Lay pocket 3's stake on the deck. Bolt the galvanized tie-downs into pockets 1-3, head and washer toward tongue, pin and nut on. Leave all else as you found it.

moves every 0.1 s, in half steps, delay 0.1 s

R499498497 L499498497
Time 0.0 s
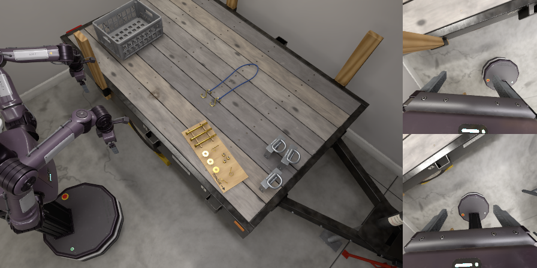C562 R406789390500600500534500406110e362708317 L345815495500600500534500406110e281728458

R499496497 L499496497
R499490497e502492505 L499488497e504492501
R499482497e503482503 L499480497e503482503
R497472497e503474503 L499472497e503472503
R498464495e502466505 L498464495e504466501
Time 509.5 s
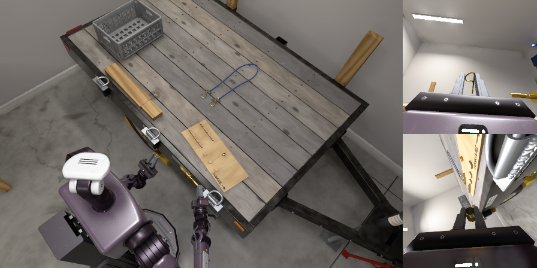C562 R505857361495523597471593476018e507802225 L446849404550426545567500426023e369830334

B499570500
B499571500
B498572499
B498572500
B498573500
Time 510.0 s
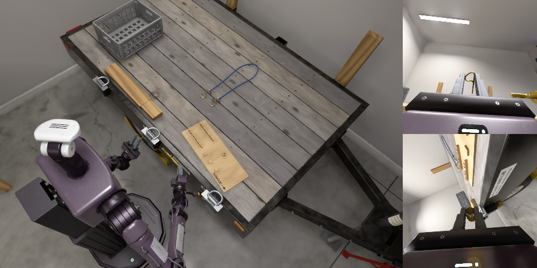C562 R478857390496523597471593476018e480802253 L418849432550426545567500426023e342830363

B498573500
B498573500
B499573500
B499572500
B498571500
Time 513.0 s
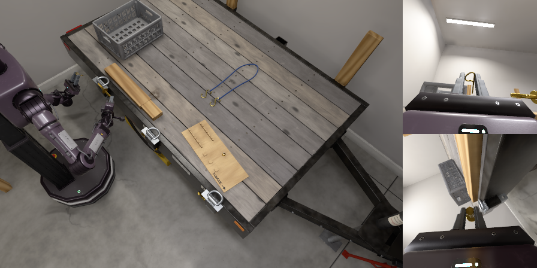C562 R371857501496523597471593477018e370802367 L312849543550426545567500426023e233830477

hold
hold
R498500499 L498502499
R498510499e500512500 L498510499e500512500
R498522499e500524500 L498522499e500526500
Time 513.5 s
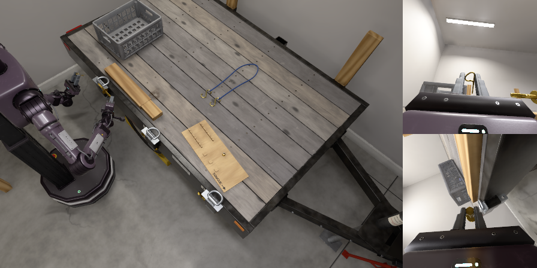C562 R371857501496523597471593477018e370802367 L312850543549426545567500426023e233830477

R498532499e500536500 L498534499e500536500
R497540501e499542502 L497542501e501540503
R497550501e497548503 L497552501e506544508
R498544499e497544501 L498546499e504542506
R496538499e498540499 L498538499e500540500
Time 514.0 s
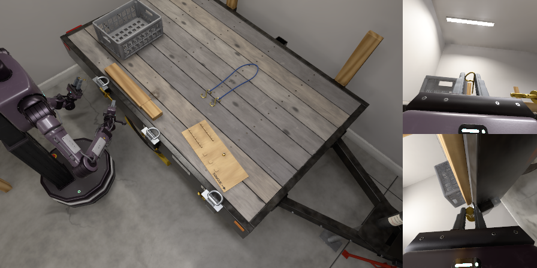C562 R371869501496523597471593477018e370812368 L312862544550426545567500426023e233840478

R498536499e500540500 L498536499e501540498
R498538499e500542500 L498538499e500540500
R498538499e500542500 L498540499e502540501
R498538499e500540500 L498540499e502540501
R498534499e500540500 L498536499e500540500
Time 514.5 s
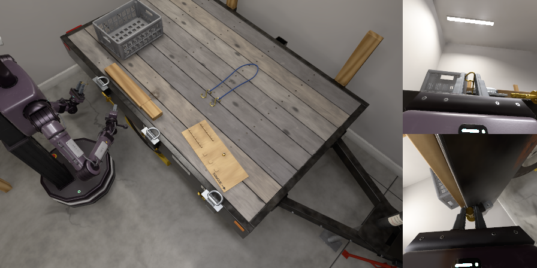C562 R371880501496523597471593477018e370823368 L312873543550426545567500426023e233851478

R498536499e500540500 L498538499e500540500
R498538499e500540500 L497538501e500540500
R497536501e500540500 L497538501e500540500
R497536501e500540500 L498538499e500540500
R498536499e500540500 L498538499e500540500
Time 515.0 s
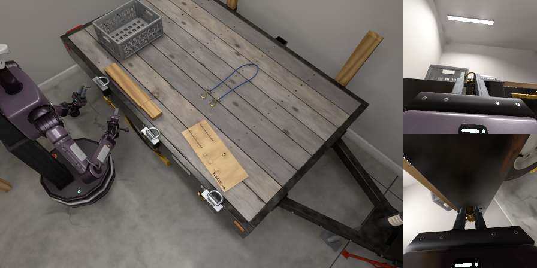C562 R371891501496523597471593477018e370835368 L312884544550426545567500426023e233862478

R498534499e501538498 L498534499e499540497
R498526499e503534497 L498526499e496538492
R500514500e501522498 L498516499e496524492
Le499508497
R498498499
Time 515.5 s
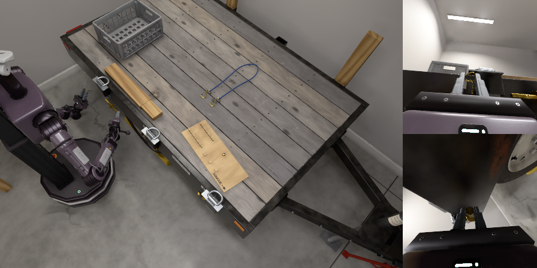C562 R371899501496523597471593477018e370844367 L312891543550426545567500426023e233872477

hold
hold
R502504507 L507502505
R505512517499498502500 L515504512
R510522531 L527508520500498500500
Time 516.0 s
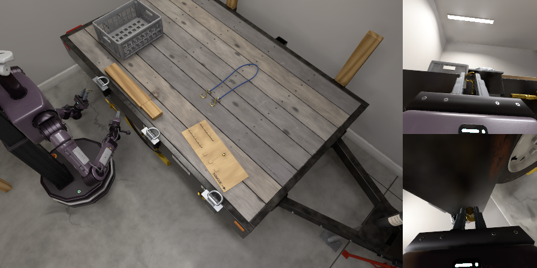C562 R372900502495523597471593476018e370845368 L313892544549426545567500426023e233872477

R514528539497498503500 L534512523
R510524531497498503500 L529508519
R506514519499498504500 L519504513
R501504509 L509502505501500503500
R499500502
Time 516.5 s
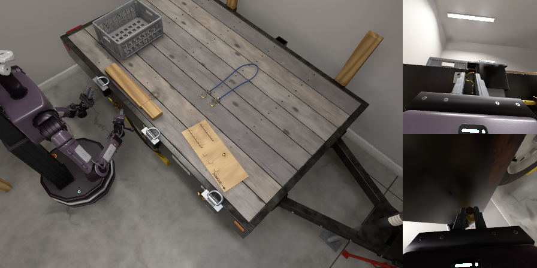C562 R375906510493526596469591473018e370851376 L320894549549426546568500427023e240875483

L498500499500500500500
hold
hold
hold
R500498500
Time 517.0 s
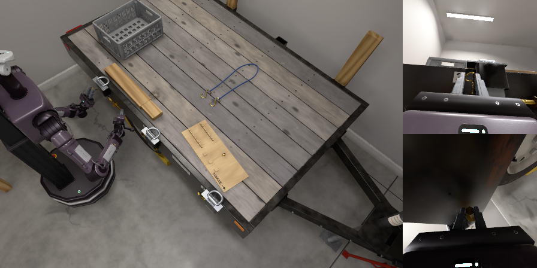C562 R375906510493526596469591473018e370851376 L320894549550426545568501427023e240875483

R501498498
hold
R498498499
hold
hold
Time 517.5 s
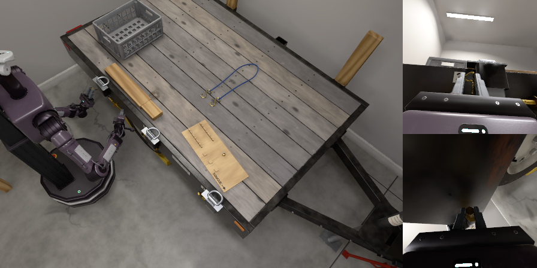C562 R375906510493526596469591473018e370851376 L320894549550426545568501427023e240875483

R492496504
R487494508501502498500
R486496510
R487498508
R491498507
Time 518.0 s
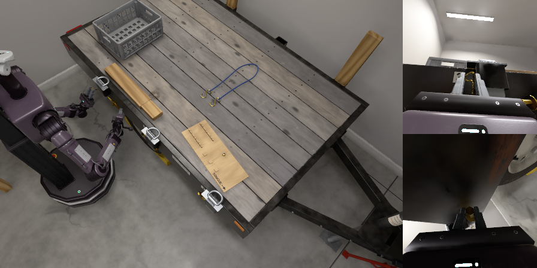C562 R373906511494526596470591473018e370852377 L320894549550426545568501427023e240875483

R492498506 L498498499
hold
R497498501
hold
hold
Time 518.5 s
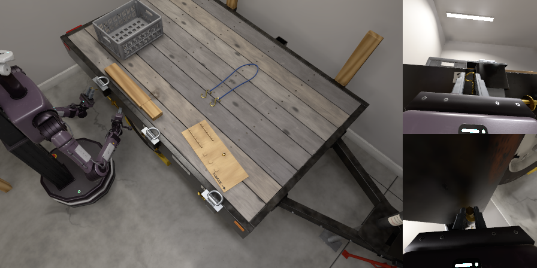C562 R372906513494526596469591473018e369853378 L320894549550426545568501427023e240875483

R492496506
R485496514
R474496525
R469498534
R471498530
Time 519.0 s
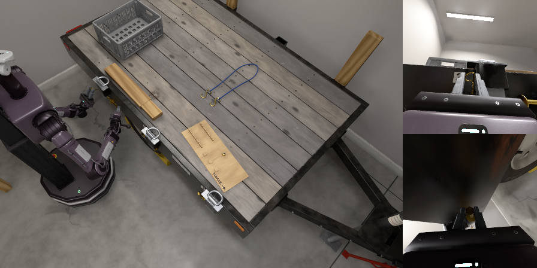C562 R368905517494526596470591473018e368855380 L320894549550426545568501427023e240875483

R476498521
R482496515
R488496511e502504511
hold
R497498501
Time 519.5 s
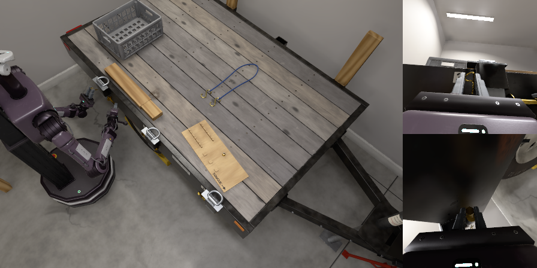C562 R363905522494526596470591473018e366859384 L320894549550426545568501427023e240875483

hold
hold
R494498504
R490498509
R488496511
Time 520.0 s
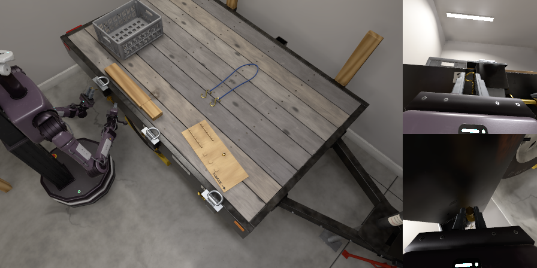C562 R362905523494526596470591473018e366860385 L320894549550426545568501427023e240875483

R488496511
R488498511
R491498507
R495498502
hold
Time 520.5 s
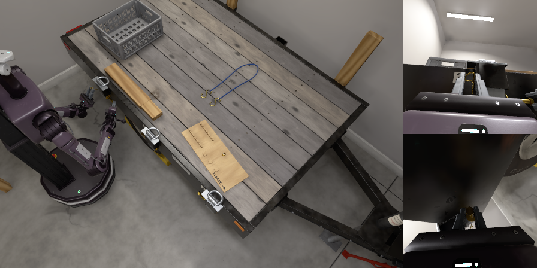C562 R360905526494526596470591473018e365861387 L320894549550426545568501427023e240875483

R498498499
hold
R497498501
R494498506
R485498512
R474498525
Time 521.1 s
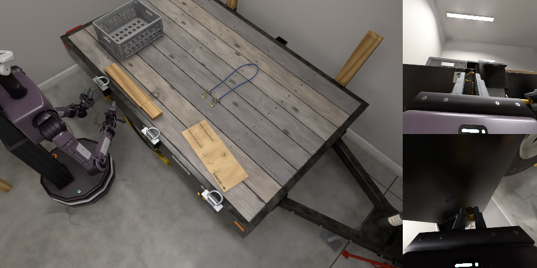C562 R359905526494526596470591473018e365862388 L320894549550426545568501427023e240875483

R467498535
R471496530
R478498522
R484498516 L498498499
R488496511
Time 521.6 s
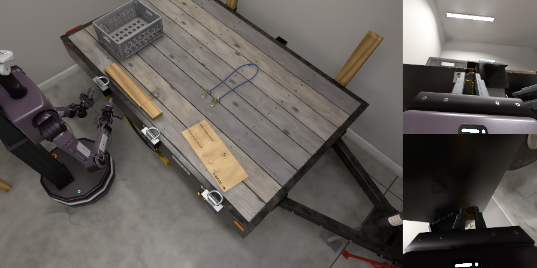C562 R352906534494526596470591473018e361866394 L320894549550426545568501427023e240875483

R492496504
hold
R498498499
hold
R498498499501500503500 L498500499
R498498499499500504500 L499506502
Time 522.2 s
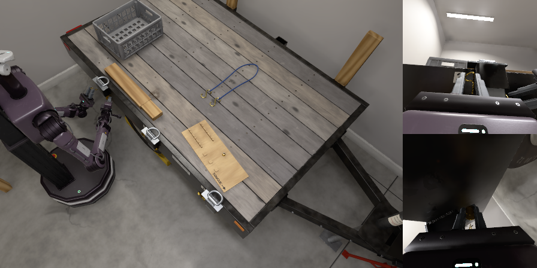C562 R350905535494526596470591473018e360867395 L320894549550426545568501427023e240875483

R497498503493500508500 L499512502
R494498506488500515500e511496512 L499516502
R491496507485500520500 L499514504
R492498506480500521500 L499508502
R494498504482500521500
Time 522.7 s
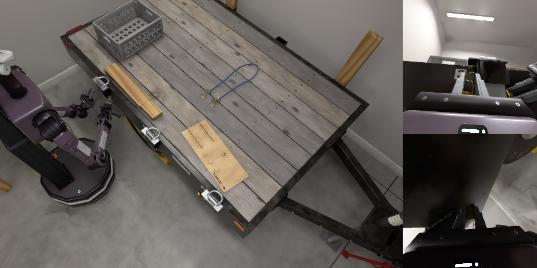C562 R349906537491534594460585465018e362866397 L320897550550426545568501427023e242875486

R496498501488500517500
R498498499492500510500
hold
R498496499
hold
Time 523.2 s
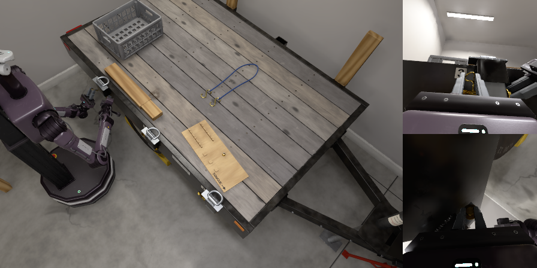C562 R349906537486543589450575456018e363866400 L320898550550426545568501427023e242875486

R498498499
hold
hold
hold
L501498498
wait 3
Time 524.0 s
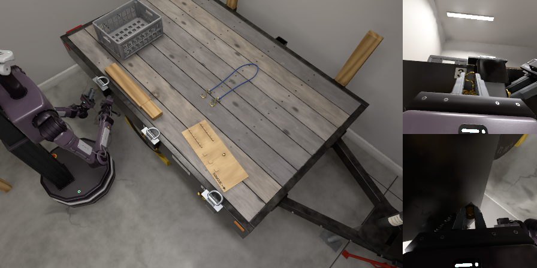C562 R348906537486543589450575456018e363866400 L320898550550426545568501427023e242875486

L501494503501500498500
L506492508
L507494509501498498500
L506496508
L502500505
L503504503
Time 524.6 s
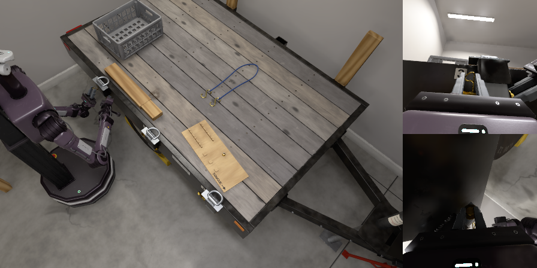C562 R348906537486543589450575456018e363866400 L322897552548425546569500427023e244876487

L503504503
hold
hold
L499498497
L495496496
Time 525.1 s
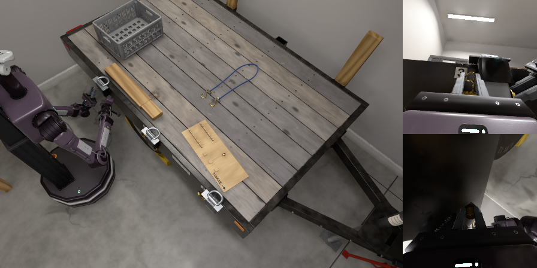C562 R349905537486543589450575456018e363866400 L322897553548425545569500427023e245876488

L490496492
L489496490
L491502490
L493506491
L493504495
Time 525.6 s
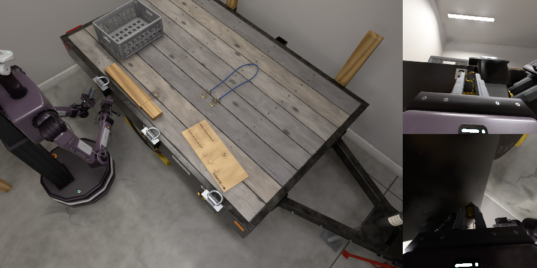C562 R348906537486543589450575456018e363866400 L321897551548425546569500427023e243875486

hold
hold
hold
L505496504498502499500
L508492507
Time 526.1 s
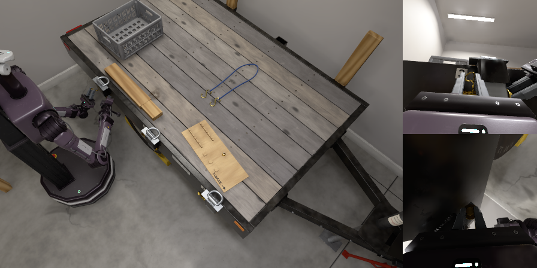C562 R348906537486543589450575456018e363866400 L320898551549426546568499427023e243875486

L508492507500502500500
L508498507500502500500
L506502506
L505504504
L504502501
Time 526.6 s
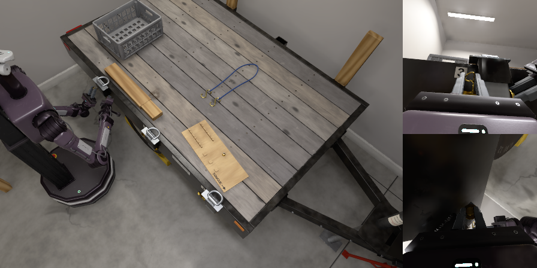C562 R348906537486543589450575456018e363866400 L322897553549426545567499426023e244876488

R498498499500500500500 L502502501
hold
hold
hold
L503504503
L506508506
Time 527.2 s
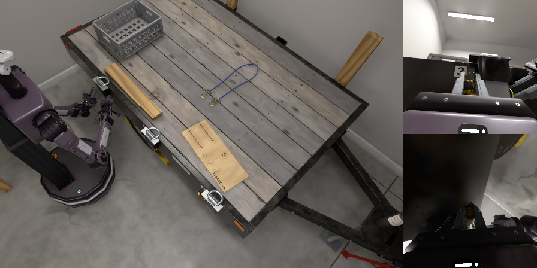C562 R348905537486543589450575456018e363866400 L323898553549426545567499426023e245876489

L507508509
L509510510
L511512510
L511514510
L509516510
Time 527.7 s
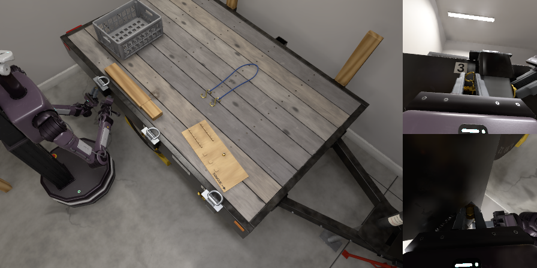C562 R349905537487543589450575456018e363866400 L325900555548425545567499426023e250876493

L507516509
L505510504
hold
L498502499
hold
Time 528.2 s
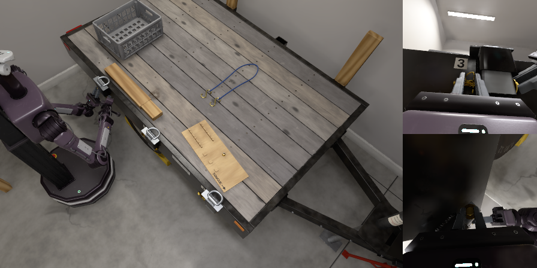C562 R349905537486543589450575456018e363866400 L327902557549425545567499426023e253876496

hold
L495498496
L490496492
L489494490
L489494490
L492494493
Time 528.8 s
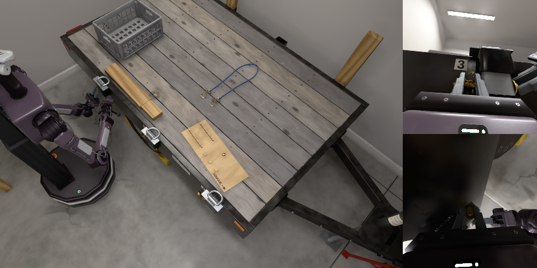C562 R348905537485543589450575456018e363866400 L326902556549426546567499426023e251876494

hold
hold
hold
R502498501500502500510 L497498497501500498510
L497498497501500498507
hold
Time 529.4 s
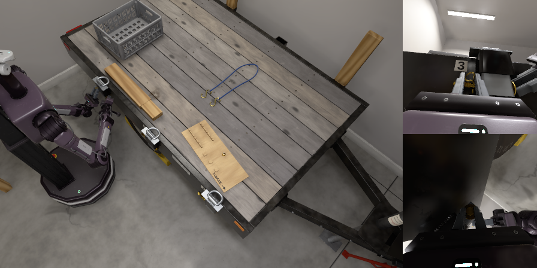C562 R348906537485543589450574455018e364866400 L325901555549426546567499426023e250876493

R500498500
hold
hold
hold
hold
R500496494 L497502497
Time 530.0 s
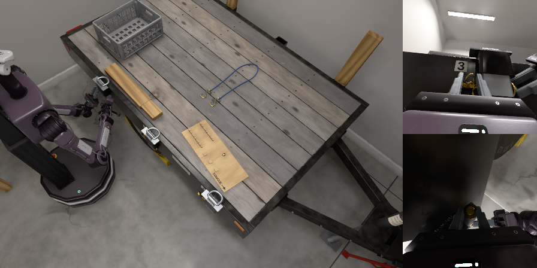C562 R348905537486543589450575456028e363866400 L325901555549426546567499426030e250876493

R501492484 L490510492
R504486472 L482522485
R506480460 L474534476
R498480457 L478526473497504501500
R484490461e506486466 L488500473492510504500
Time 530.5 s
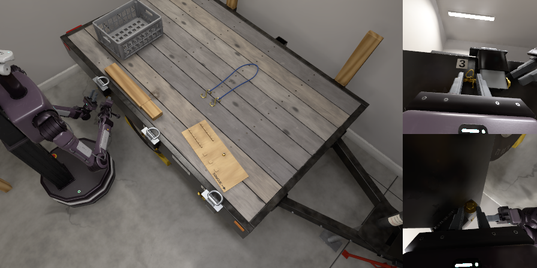C562 R349902530486543589450575456028e364864394 L321907551549426546567499426030e250876494

R469496462 L498470470487514506500
R456498457 L506444466485520507500
R454498461 L514424460480528510500
R467498472 L518408453476534515500e432462411
R483498483 L524398449475538517500e442454410
